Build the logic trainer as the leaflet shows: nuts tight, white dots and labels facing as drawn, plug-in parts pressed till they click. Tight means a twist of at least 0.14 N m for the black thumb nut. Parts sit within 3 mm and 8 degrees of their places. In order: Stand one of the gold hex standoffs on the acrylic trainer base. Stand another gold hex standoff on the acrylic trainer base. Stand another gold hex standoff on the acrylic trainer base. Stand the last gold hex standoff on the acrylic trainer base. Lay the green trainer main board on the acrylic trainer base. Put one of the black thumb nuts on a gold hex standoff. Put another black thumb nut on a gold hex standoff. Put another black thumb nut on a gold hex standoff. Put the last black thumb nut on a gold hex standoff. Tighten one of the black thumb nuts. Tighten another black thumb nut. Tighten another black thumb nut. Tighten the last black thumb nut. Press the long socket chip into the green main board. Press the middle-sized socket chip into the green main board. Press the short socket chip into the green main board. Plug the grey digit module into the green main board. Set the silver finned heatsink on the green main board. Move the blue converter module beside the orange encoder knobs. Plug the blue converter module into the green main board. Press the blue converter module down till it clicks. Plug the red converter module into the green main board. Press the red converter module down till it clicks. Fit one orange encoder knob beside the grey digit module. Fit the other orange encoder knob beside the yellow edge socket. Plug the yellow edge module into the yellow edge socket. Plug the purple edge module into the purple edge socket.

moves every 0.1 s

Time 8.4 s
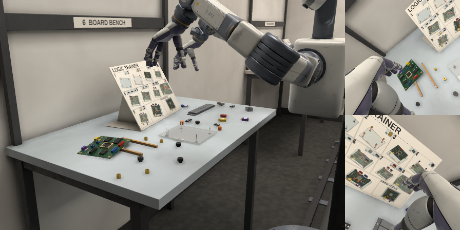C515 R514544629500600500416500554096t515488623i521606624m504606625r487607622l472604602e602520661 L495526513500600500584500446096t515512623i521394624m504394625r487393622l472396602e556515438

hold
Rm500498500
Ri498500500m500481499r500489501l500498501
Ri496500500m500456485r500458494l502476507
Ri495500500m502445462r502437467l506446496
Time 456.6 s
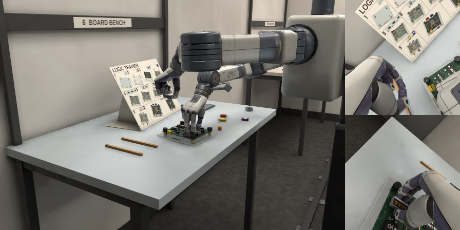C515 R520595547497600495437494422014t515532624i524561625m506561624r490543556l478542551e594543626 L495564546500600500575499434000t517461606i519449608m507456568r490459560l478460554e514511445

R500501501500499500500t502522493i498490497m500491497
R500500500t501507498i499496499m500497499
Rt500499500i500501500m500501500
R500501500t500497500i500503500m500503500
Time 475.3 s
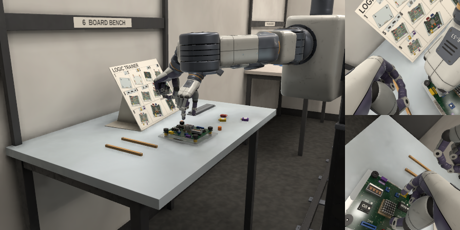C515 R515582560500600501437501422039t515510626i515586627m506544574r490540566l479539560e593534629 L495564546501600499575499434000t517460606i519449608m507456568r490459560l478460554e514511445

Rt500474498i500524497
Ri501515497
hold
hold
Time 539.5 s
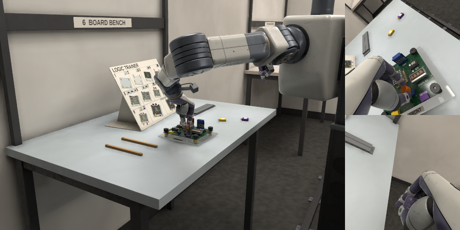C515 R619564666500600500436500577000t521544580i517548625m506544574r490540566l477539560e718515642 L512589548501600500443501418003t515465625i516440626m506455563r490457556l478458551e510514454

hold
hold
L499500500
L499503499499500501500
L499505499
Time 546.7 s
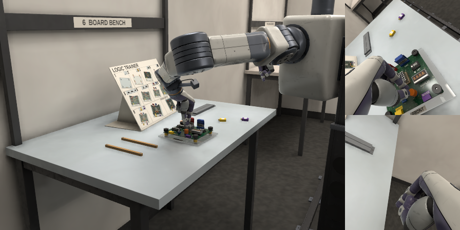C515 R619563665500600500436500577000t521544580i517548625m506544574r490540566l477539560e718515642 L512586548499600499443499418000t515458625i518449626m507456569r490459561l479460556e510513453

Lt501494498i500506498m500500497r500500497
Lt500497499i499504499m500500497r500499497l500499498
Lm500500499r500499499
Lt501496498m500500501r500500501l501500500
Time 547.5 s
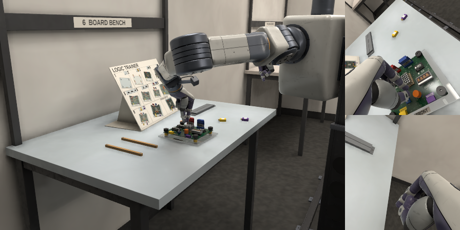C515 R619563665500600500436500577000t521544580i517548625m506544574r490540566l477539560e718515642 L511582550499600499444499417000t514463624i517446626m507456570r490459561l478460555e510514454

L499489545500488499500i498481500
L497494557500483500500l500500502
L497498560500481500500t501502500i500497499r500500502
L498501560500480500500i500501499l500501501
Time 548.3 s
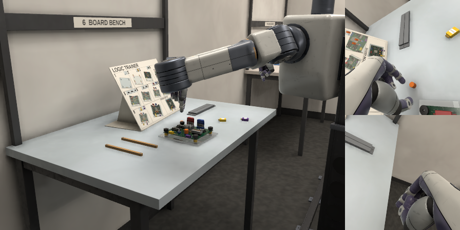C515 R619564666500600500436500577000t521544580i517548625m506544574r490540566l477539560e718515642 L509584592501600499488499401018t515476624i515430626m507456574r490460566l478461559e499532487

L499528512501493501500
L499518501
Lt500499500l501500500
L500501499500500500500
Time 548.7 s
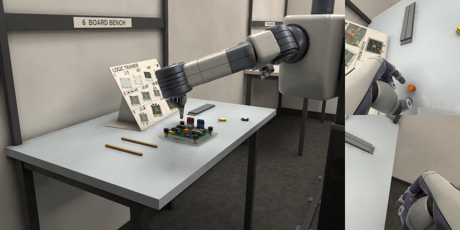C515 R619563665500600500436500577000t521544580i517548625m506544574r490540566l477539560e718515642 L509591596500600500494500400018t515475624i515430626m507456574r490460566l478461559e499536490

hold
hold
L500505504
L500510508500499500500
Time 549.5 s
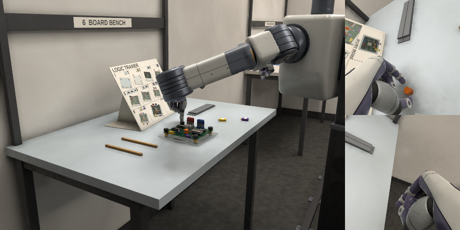C515 R619564666500600500436500577000t521544580i517548625m506544574r490540566l477539560e718515642 L509598599501600499495499400017t515475624i515430626m507456574r490460566l479461559e500539494

L500510500
hold
hold
hold
Lt500496500i500504500
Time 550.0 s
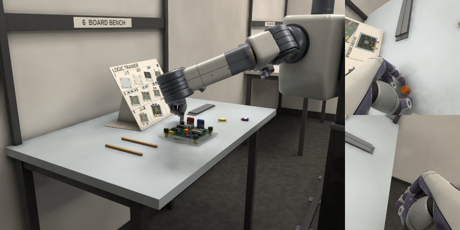C515 R619564666500600500436500577000t521544580i517548625m506544574r490540566l477539560e718515642 L509600599500600499495499400017t515474624i515430625m507456574r490460566l479461559e500540494

hold
Lt500496500i500504500
Lt500496500i500504500
Lt500496500i500504500
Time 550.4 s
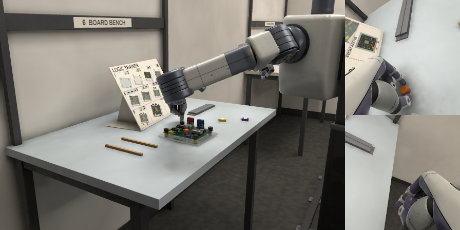C515 R619564665500600500436500577000t521544580i517548625m506544574r490540566l477539560e718515642 L509600599500600499495500400009t515469624i515436626m507456574r490460566l479461559e500540494

Lt500496500i500504500
Lt500496500i500504500
Lt499496500i500504500
Lt500499499i500502499
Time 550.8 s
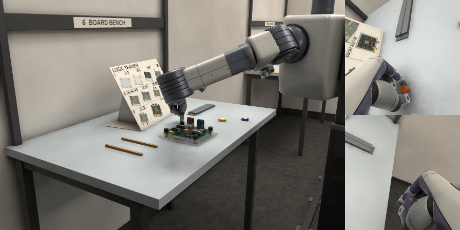C515 R619563665500600500436500577000t521544580i517548625m506544574r490540566l477539560e718515642 L509600599500600500495500400004t515466625i515439626m507456574r490460566l479461559e500540494

Lt500495498i501506498m500500499r500500499l500500499
Lt501491497i502510497m500500497r500500497l500500497
Lt501489497i502511497
Lt501489497m500500497r500500497l501500497
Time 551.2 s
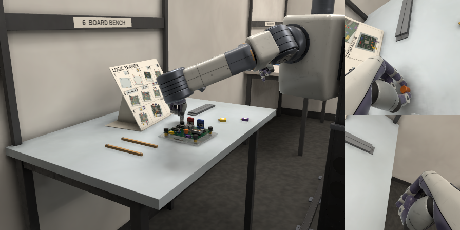C515 R619564665500600500436500577000t521544580i517548625m506544574r490540566l477539560e718515642 L509600599500600499495499400003t515466624i516440625m507456571r490460563l479461557e500540494

Lm500500497r500500497l501499498
Lm500500497l501499498
Lm500500497r500500497l500500498
hold
L500498500m500500497r500500497l500500498
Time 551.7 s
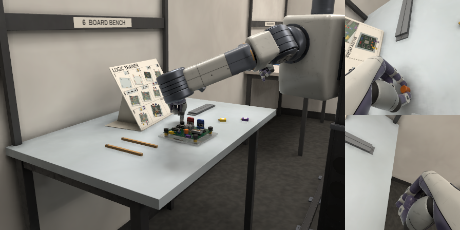C515 R619564665500600500436500577000t521544580i517548625m506544574r490540566l477539560e718515642 L509600599500600499495499400003t515465624i516440625m507456567r491460560l479460554e500540494

L500488500
L500476499m500500497r499499498l500499498
L500463494
L499455486500501500500
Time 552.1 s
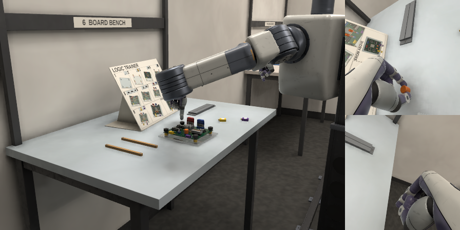C515 R619564666500600500436500577000t521544580i517548625m506544574r490540566l477539560e718515642 L509592598500600500495500400003t515465624i516440625m507456564r490459557l479459552e499537492

L497457471t502489497m500499499r500499499l500499499
L496467458500502500500
L494481448
L494491444i501511496r500498499
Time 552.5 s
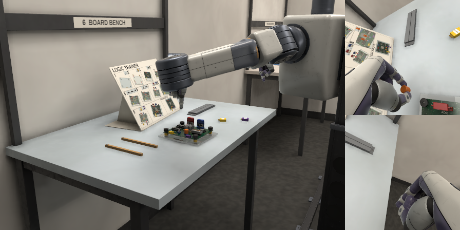C515 R619564666500600500436500577000t521544580i517548625m506544574r490540566l477539560e718515642 L508578583500600500493500400003t516465624i516440626m507455563r490459556l478458551e500527477

L494499442499501499500
L494505443499502499500
L494514448
L495522455500501500500
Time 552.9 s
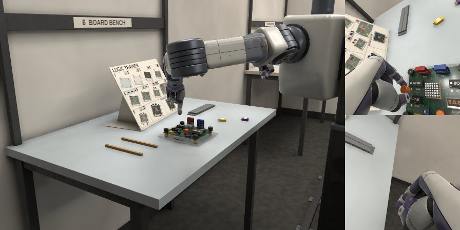C515 R619563665500600500436500577000t521544580i517548625m506544574r490540566l477539560e718515642 L506579560500600500491500400003t516465624i516440625m507455563r490457556l478458551e509515456

L497527472
L499526488
L500518498
hold
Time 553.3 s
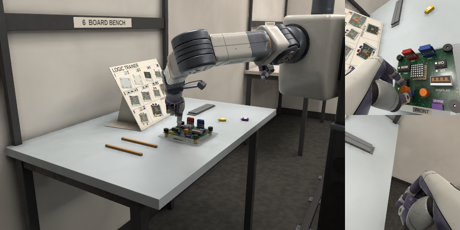C515 R619564666500600500436500577000t521544580i517548625m506544574r490540566l477539560e718515642 L505589552500600500491500400003t516465624i516440625m507455563r490457556l478458551e511512452

hold
hold
hold
hold
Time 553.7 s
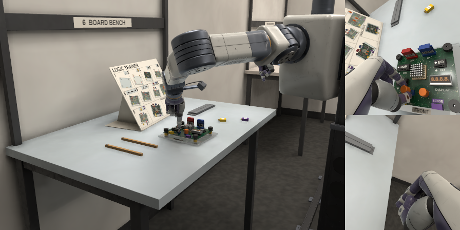C515 R619563665500600500436500577000t521544580i517548625m506544574r490540566l477539560e718515642 L505589552500600500491500400003t516465624i516440625m507455563r490457556l478458551e511513453

L499502500
L499504500
L500506500
L500506500
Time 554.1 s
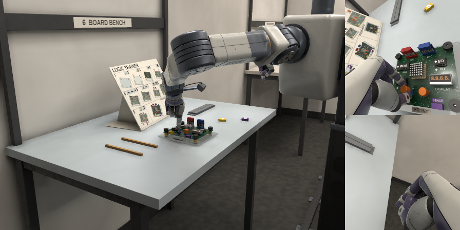C515 R619563665500600500436500577000t521544580i517548625m506544574r490540566l477539560e718515642 L505591552500600500491500400003t516465624i516440625m507455563r490457556l478458551e511513453

L500506500
L500505500
L500505500t500489497
L500505500
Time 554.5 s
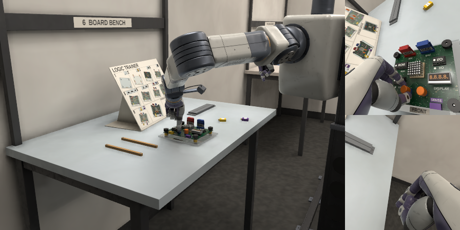C515 R619563665500600500436500577000t521544580i517548625m506544574r490540566l477539560e718515642 L505593552500600500491500400003t516465624i516440625m507455563r490457556l478458551e511514453

hold
hold
hold
Lt500494498i501505498
Lt501500500i500501500
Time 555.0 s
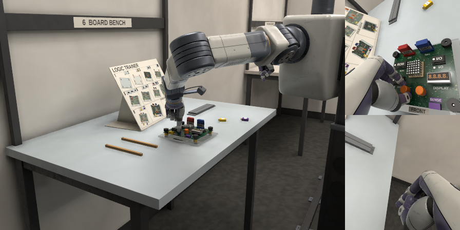C515 R619564665500600500436500577000t521544580i517548625m506544574r490540566l477539560e718515642 L505594552500600500491500400004t516466624i516440625m507455563r490457556l478458551e510514454

Lt500502500i500498500
Lt500504500i500496500
Lt500508500i500492500m500500502r500501502l500501501
Lt499507500m500502506r500503503l500502505
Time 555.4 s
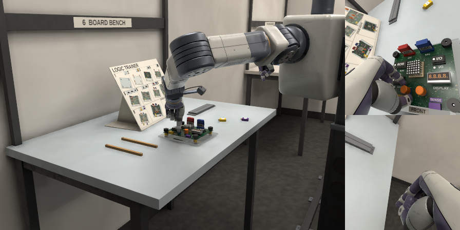C515 R619564665500600500436500577000t521544580i517548625m506544574r490540566l477539560e718515642 L505594552500600500491500400013t516472625i516434625m507455564r490458557l478459551e510514454

Li499497500m500501504r500501505l500501504
Lt499501500m499500506r500501503l501502504
L500499500i499499500m499500502r500500502l501501504
L499497500m500500502r500500502l501501504
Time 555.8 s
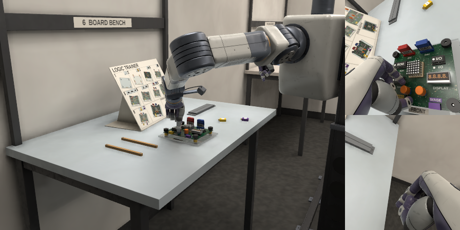C515 R619564665500600500436500577000t521544580i517548625m506544574r490540566l477539560e718515642 L505593552500600500491500400015t515474625i515433625m506456570r490459561l479461557e510514454

L499494500i500498501m500500502r500500502
L500494500i500499501r500500502
L500494500m500500502r500500502
L500494500i500501500m500500502r500500502
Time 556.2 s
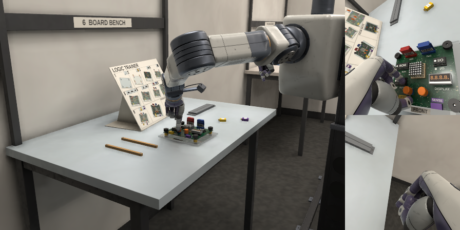C515 R619563665500600500436500577000t521544580i517548625m506544574r490540566l477539560e718515642 L505591552500600500491500400016t515474625i515431626m506456572r490459564l479461559e511513453

L500493500i500501499m500500502r500500502
L501494500m500500502
L500495500r500501501
L500497500
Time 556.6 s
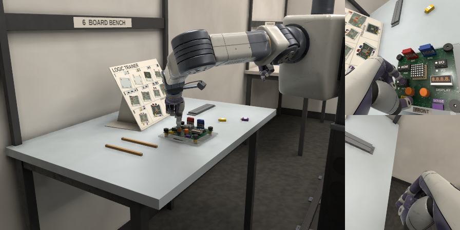C515 R619564665500600500436500577000t521544580i517548625m506544574r490540566l477539560e718515642 L505589552500600500491500400016t515474625i515432625m506456574r490460566l479461559e511512452

L499499500
hold
Lt500494500i500504500
L500500500
Lt500494500i500504500
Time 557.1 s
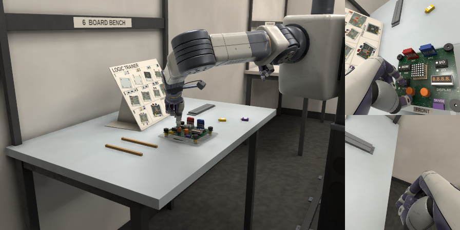C515 R619564665500600500436500577000t521544580i517548625m506544574r490540566l477539560e718515642 L505588552500600500491500400009t515469625i515435625m506456574r490460566l479461559e511512452

Lt500495500i500504500
Lt500495500i500504500
Lt500495500i500505500
Lt500495500i500505500
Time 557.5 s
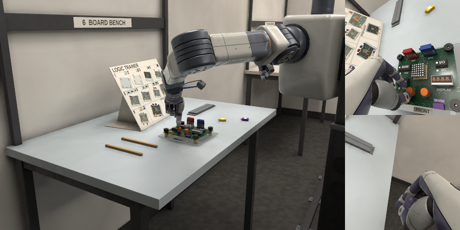C515 R619564665500600500436500577000t521544580i517548625m506544574r490540566l477539560e718515642 L505588552500600500491500400000t515464625i516440625m506456574r490460566l479461559e511512452

Lt500495500i501505500
Lt500494500i501505500
Li501505500
Li500505500
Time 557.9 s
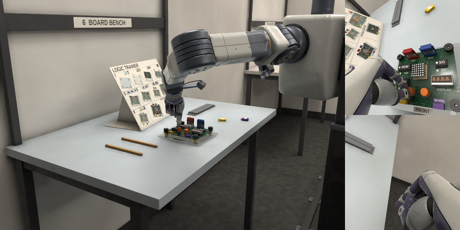C515 R619564665500600500436500577000t521544580i517548625m506544574r490540566l477539560e718515642 L505588552500600500491500400000t515458625i516445626m506456574r490460566l479461559e511512452

L500502500t500498499i500502499
L500504500t501489496i502510496m500500499r500500499l500499499
L500506500i502510496m500500497r500500497l501500497
L500506500t500494499i500505499l501500497
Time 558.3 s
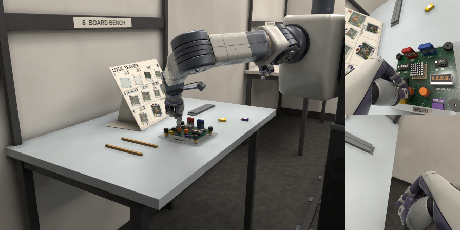C515 R619563665500600500436500577000t521544580i517548625m506544574r490540566l477539560e718515642 L505590552500600500491500400000t515457625i517447625m506456572r490460564l479461557e511513453

L500505500i500505499m500500497r500500497l500500497
L500507500t501491497i501508497m500500497r500499498l500499499
L500509500
L500511499t502488496i502510496
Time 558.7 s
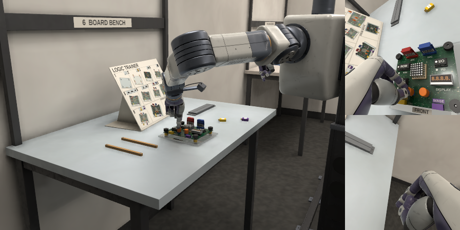C515 R619563665500600500436500577000t521544580i517548625m506544574r490540566l477539560e718515642 L505590553500600500491500400000t515458625i516447625m506456569r491459561l479460556e511513453

L500512499t502487496i502511496
L499514499t502485495i502512496l500500499
L499501500t502484494i502513495m500500499r499499499
Lt502483494i503514495
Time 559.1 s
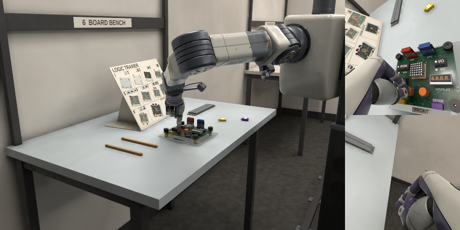C515 R619564665500600500436500577000t521544580i517548625m506544574r490540566l477539560e718515642 L505590553500600500491500400000t515457625i516447626m507456568r490459561l479460555e511513453

Lt502483494i503516494m500500499
Li502514494m500500499r500500499l500499499
Lt501482493i501515493
Lt502481493i502516493m500500499
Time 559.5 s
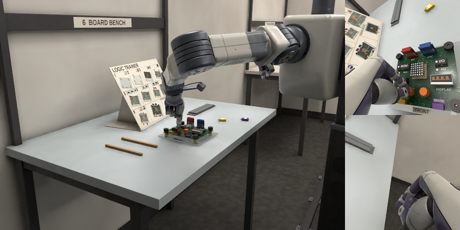C515 R619563665500600500436500577000t521544580i517548625m506544574r490540566l477539560e718515642 L504590553500600500491500400000t515457625i520448626m507456567r490459560l478459554e511513453

L500501499t502481492i501517492r500500499
L501497499t501484494i496512495
L500491501t503485494
L500488501t505492497i497505498
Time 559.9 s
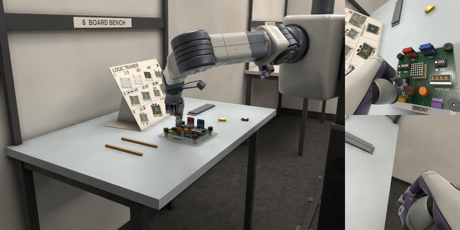C515 R619564666500600500436500577000t521544580i517548625m506544574r490540566l477539560e718515642 L505588553500600500491500400000t509450622i519454624m506456567r490459559l478459554e511513453

L500488500t507492497i500508496
Lt507491496i500509495
Lt508489495i501510495
L500500500t509487495i502510495
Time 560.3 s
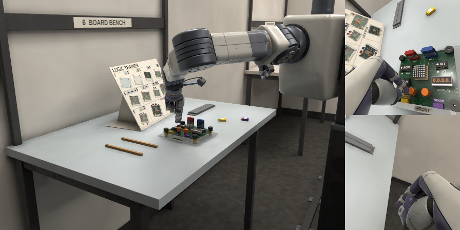C515 R619563665500600500436500577000t521544580i517548625m506544574r490540566l477539560e718515642 L505586552500600500491500400000t508451622i519455623m506456566r490459559l478459554e512512452

Lt509486495i502511495r500499499
Lt508491497i501507497m500500497r500499498l500499498
L500495500t507499500i500498501r500499497
L500486500t506502501i499496502m500500497
L500485500i499496502m500500501r500500501l501501501
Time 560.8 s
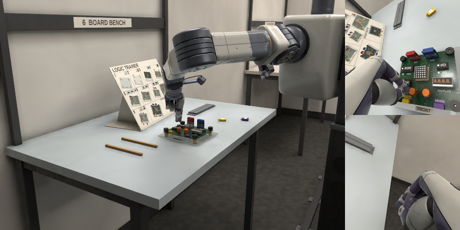C515 R619563665500600500436500577000t521544580i517548625m506544574r490540566l477539560e718515642 L505583552500600500491500400000t508452622i518454624m506456564r490458557l478458552e512511451

Li500497501
Lt506501500i501497501m500500503r500501503l501501502
Lt505505502i501494502m500501505r500501504l500501503
Lt504505501m500501506r500501505l500501504
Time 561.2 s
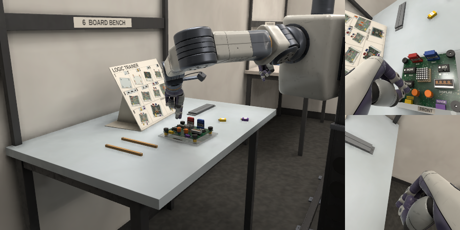C515 R619564665500600500436500577000t521544580i517548625m506544574r490540566l477539560e718515642 L505581553500600500491500400000t509453622i519454624m506456567r490459560l479460554e512510451

L500500500m500501505r500501504l500501504
Lt504504501i500495502m500500503r500501503
Lt504501501i501498501
Lt503498500i501501500m500499500r499500500
